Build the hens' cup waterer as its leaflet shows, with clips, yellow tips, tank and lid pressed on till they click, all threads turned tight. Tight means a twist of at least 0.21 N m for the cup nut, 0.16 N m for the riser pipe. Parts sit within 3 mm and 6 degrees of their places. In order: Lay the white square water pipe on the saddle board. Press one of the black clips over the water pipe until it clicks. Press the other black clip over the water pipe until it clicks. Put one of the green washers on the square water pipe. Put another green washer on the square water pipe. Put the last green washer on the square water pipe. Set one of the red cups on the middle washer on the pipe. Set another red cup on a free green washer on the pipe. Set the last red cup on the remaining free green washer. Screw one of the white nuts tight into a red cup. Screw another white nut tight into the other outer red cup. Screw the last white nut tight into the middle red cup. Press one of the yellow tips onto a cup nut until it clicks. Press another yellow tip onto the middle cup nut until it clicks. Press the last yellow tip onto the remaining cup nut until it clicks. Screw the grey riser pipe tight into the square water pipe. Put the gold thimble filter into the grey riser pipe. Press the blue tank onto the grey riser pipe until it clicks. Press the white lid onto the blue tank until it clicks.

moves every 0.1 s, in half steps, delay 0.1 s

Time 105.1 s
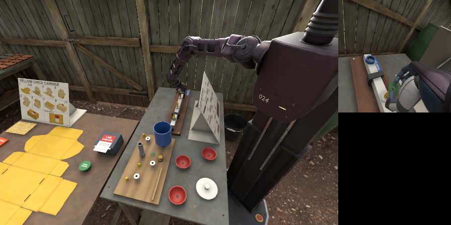C540 R518660499490597522591500540011t514522591i515554592m506537552r491535547l482535542e530562454

hold
hold
hold
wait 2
R500500497
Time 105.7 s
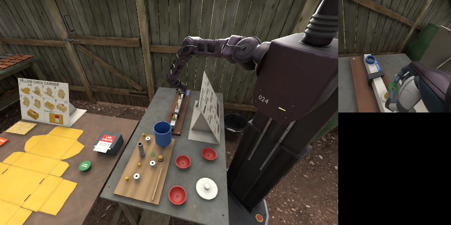C540 R518660499490597522591500540011t514522591i515554592m506537552r491535547l482535542e530563454

R500504497
R500508497
R501508498
R501508498
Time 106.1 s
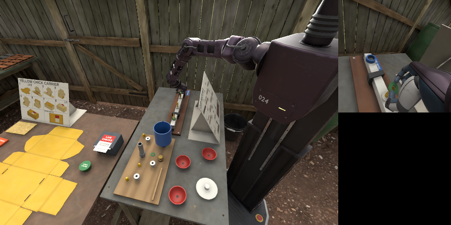C540 R518662499490597522592500540011t514522591i515554592m506537552r491535547l482535542e529564454

R502508497
R501508496
hold
hold
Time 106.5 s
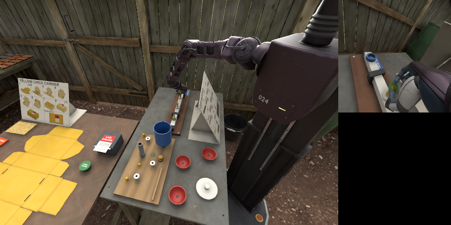C540 R518663499490597522591500540011t514522591i515554592m506537552r491535547l482535542e529566453

hold
R501504498
R501510498
R501516496
R500516497
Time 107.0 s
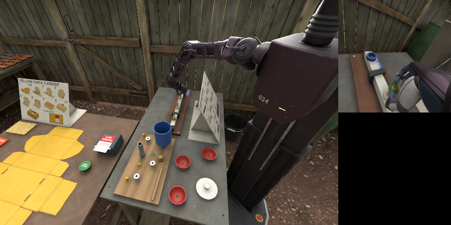C540 R518665499490597522592500540011t514522591i515554592m506537552r491535547l482535542e528567452

R502518497
R501518498
R500518497
R500518497
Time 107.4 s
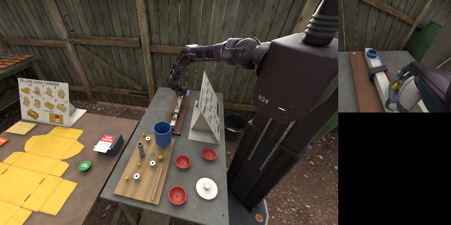C540 R518669499490597522592500540011t514522591i515554592m506537552r491535547l482535542e528572450

R502516497
R502512497
hold
R500500497
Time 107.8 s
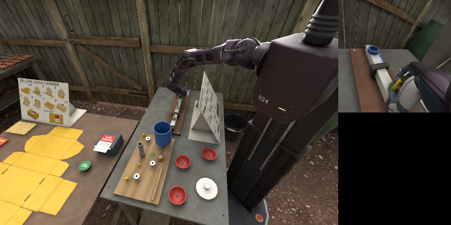C540 R518672499490597522591500540011t514522591i515554592m506537552r491535547l482535542e528577449

hold
hold
hold
Rt500502499i500497499
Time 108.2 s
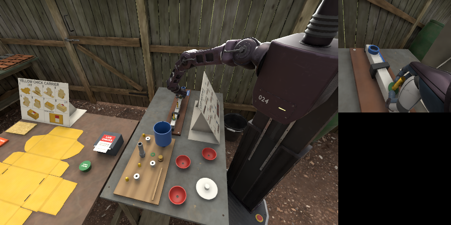C540 R518673499490597522592500540011t514522591i515554592m506537552r491535547l482535542e528577448

R501498498500502500500t501500500i500499500
Rt500498500i500502500
R501498498500500500500t499495501i499505500
R501498496t499494501i499508500m500499502r500500501l500500501
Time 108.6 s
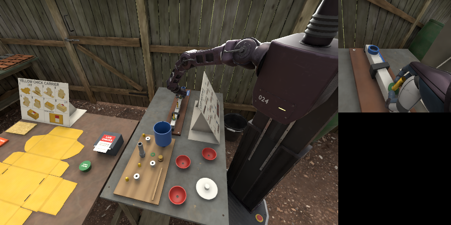C540 R518673500490597522592500539012t514521591i515555592m506537552r491535547l482535542e528577448

Rt499496500m500499506r500499505l500498504
Rt500498499m500499507r500499504l500499503
Rt500500499m500499506l501499505
Rm500500504r500500502
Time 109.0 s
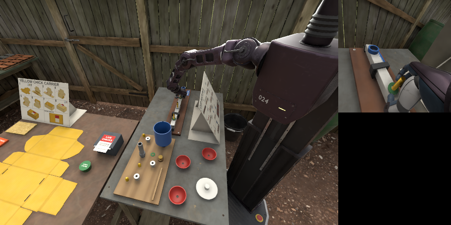C540 R518673499490597522592500540020t513516591i514562592m506536558r492534551l482534546e528577448

R501486498m500501503l501499503
R501466498r500500502l500499502
R502444497r500500502l500500501
R502426497l500500501
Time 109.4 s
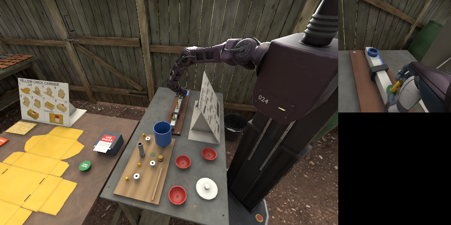C540 R518668500490597522592500540020t513516591i514562592m506537562r492534553l482533549e528574450

R501422496r500500502
R501436496
R501458498
hold
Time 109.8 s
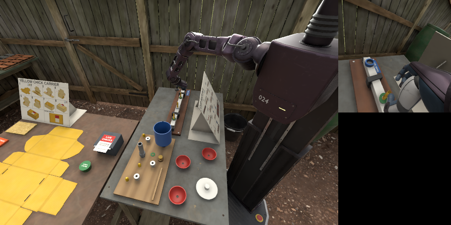C540 R518655499490597522592500540021t513516591i514562592m506537562r492534555l482533550e532558456

R500494497
hold
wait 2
Rt500498503i499503504
Rt501492510i499511511
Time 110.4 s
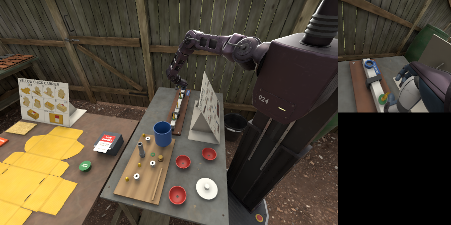C540 R518653499490597522592500540021t513516591i513563592m506537562r492534555l482533550e532556457

Rt501482513i499520512
Rt501476509i500522507
Rt500482503
Rt499491499
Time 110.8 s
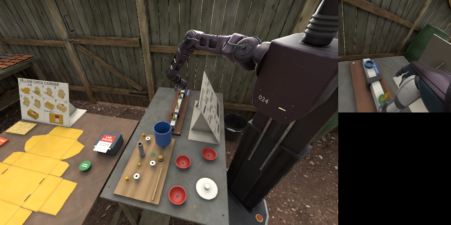C540 R518653499490597522592500540053t514496604i512586604m506537562r492534555l482533550e532556457

Rt498497499
hold
Rt499499500
Rt500499500
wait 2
Rt500505501i500492501
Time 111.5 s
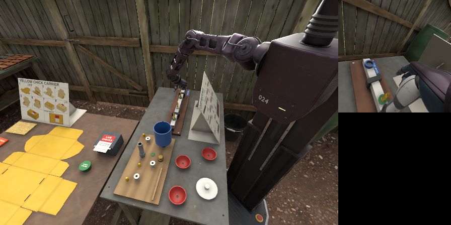C540 R518653499490597522592500540061t513489603i512589604m506537562r492534555l482533550e532556457

Ri500491501
Ri500492501
Rt500506500i500493500
Rt500506500i500493500
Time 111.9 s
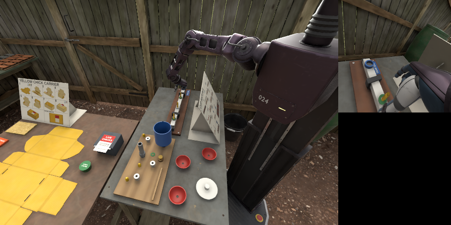C540 R518653499490597522592500540051t513494604i513579605m506537562r492534555l482533550e532556457

Rt500506500
Rt500506500i500494500
Rt500506500i500494500
Rt500506500i500494500
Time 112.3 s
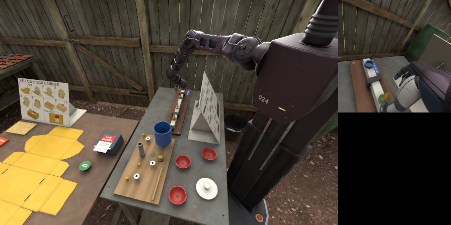C540 R518653499490597522592500540039t513502604i513571605m506537562r492534555l482533550e532556457

Rt500505500i500494500
Rt500504500i500495500
Rt500504500i500495500
Rt500504500i500496500
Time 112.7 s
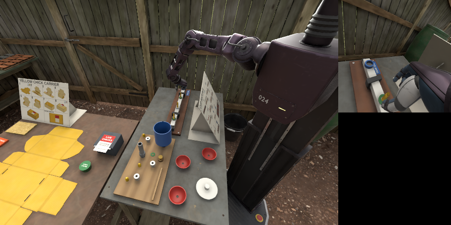C540 R518653499490597522592500540030t513508604i513564605m506537562r492534555l482533550e532556457

Rt500505500i500496500
Rt500505500i500496500
Rt500505500i500496500
Rt500505500i500496500
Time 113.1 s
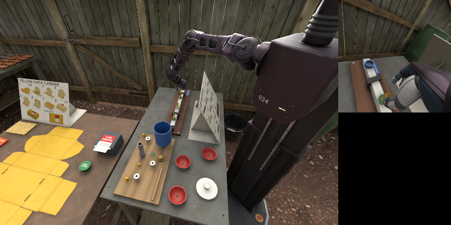C540 R518653499490597522592500540022t513514604i513559605m506537562r492534555l482533550e532556457

Rt500504500i500496500
Rt500504500i500496500
Rt500504500i500496500
Rt500504500i500496500
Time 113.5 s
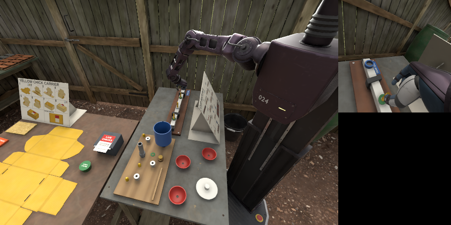C540 R518653499490597522592500540015t513518604i513555605m506537562r492534555l482533550e532556457

Rt499504500i500496500
Rt500504500i501496500
Rt500504500i501496500
Rt500504500i500496500
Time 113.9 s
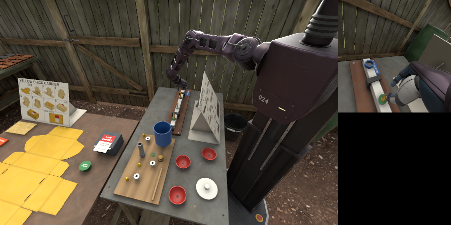C540 R518653499490597522592500540008t513523604i513550605m506537562r492534555l482533550e532556457

R498484493500494500500t500504500i500496500
R494464485498486499500t500504500i500496500
R484452462495474496500t500505500i501495500
R469452436491462495500t500505500
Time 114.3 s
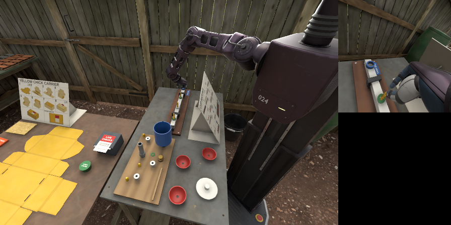C540 R517649498490597520589500546001t513528604i514546606m506537562r492534555l482533550e534553458

R453464416491452495500t500505500
R450478411492448494500t500505500
R450490411492446494500t500505500
R452494415490446493500t500502499i500497499
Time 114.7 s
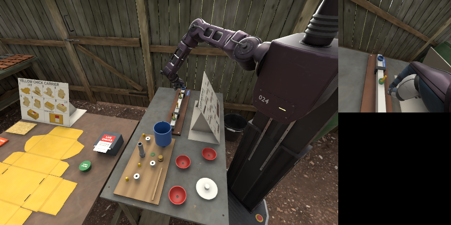C540 R508642481488599510569500573000t513533605i514543606m506537562r492534555l482533550e538546460

R457496419493444492500t500506497i501492497m500500499r500500499l500500499
R460496424495444494500t500505498i501494498m500500497r500500498l500500498
R462496428495446494500
R462496431496446492500m500500497r500500498l501500498
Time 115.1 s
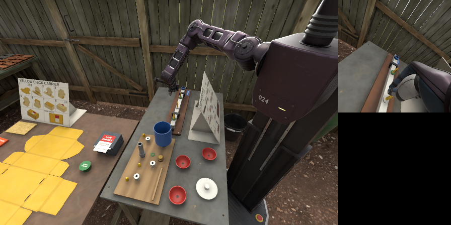C540 R499642465491600502535501594000t512533604i514542605m506537560r492534554l482533549e536548459

R464496432499444492500r500500498
R466496433499444492500m500500498l500501498
R468496433500446493500r500501498
R470496434502446494500
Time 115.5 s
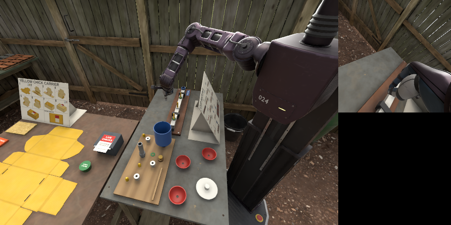C540 R492641451498600498496502600000t512534604i514542605m506537558r492534552l482533547e533550458

R470496434503444492500t501504498
R469494436503444492500
R470494434505444494500i501496498
R471494432508446493500t500504499
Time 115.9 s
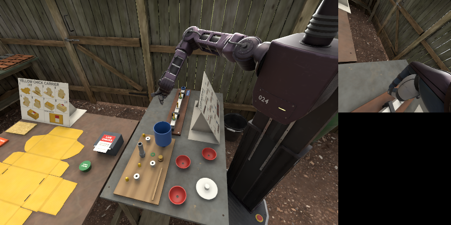C540 R486640438503600501458501591000t513533604i515542605m506537557r492535551l482534546e530554456

R474494432508446493500
R472494431508446493500i500496499
R474494429510446493500
R475492425512446494500
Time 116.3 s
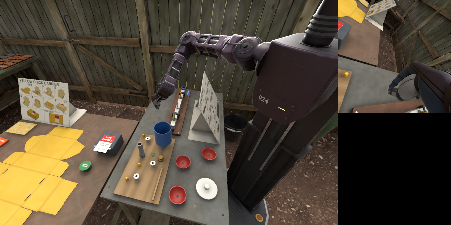C540 R480639424507599509427499568000t512534604i515543605m506537557r492535551l482534546e527558453

R477490419512446494500e469514471
R477490415512446494500e462506464
R480486414514452495500e456496456
R491486420514458495500e454484452
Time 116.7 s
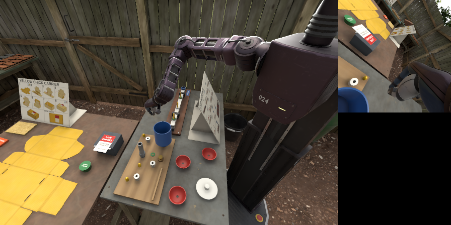C540 R475637408505598521407498536000t512533604i514542605m506537557r492535551l482534546e520562447

R496484424512464497500t501503499e453474449
R500498414515462497500e447478431
R505524398518460496500e439496402
R507560399520462497500i501497499e444522389
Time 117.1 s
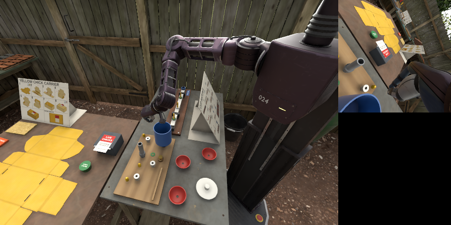C540 R474636392500595532400498508000t513533604i514542605m506537557r492535551l482534546e510558435

R508596420520466497500e460548391
R508620450517472498500e479568406
R505628471514478501500e495580418
R505616484512484501500e507578435
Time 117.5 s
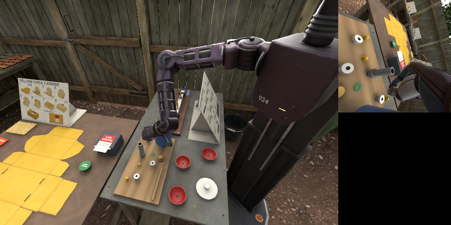C540 R475656377493589544401500485000t513533604i515542605m506537557r492535551l482534546e501566412

R506598492509488502500e513568450
R505576496504492501500e516554467
R503552500502496501500e513538480
R502528501e507520488
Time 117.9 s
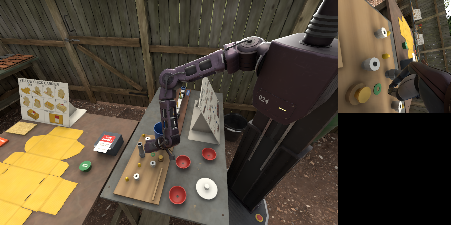C540 R475675376489587549403501477000t513533604i515542605m506537557r492535551l482534546e503580400

R504512501e504510498
Re502502501
R503498500
hold
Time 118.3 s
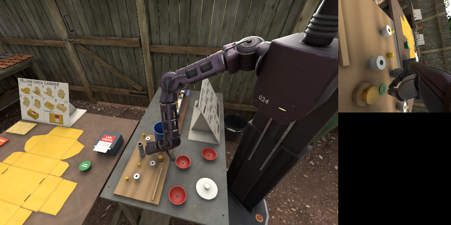C540 R475678376489587549403500477000t513533604i515542605m506537557r492535551l482534546e504583399

hold
hold
R502498501
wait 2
R503502500
R503514500e507516500
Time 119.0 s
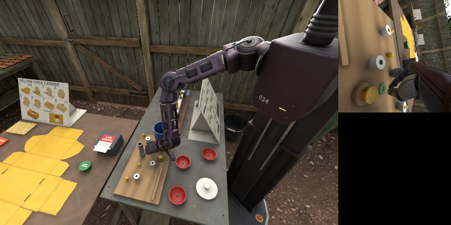C540 R475677376489587549403500477000t513533604i515542605m506537557r492535551l482534546e504583399

R504526498e514530501
R504526498e514528501
R504518498e510518497
R503508500
